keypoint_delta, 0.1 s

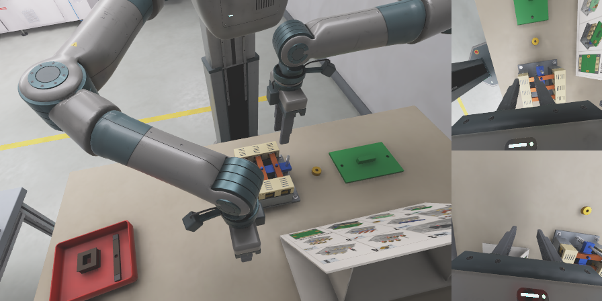R -14 583 192, 0 100 0, -18 0 98, 56. L 109 516 469, -1 100 -1, 17 -1 -99, 40. Base. Camera 676, -7 78 63, 100 9 0

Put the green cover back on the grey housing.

R500500500500500500500500500 L566511499501500500501500500 B500500500
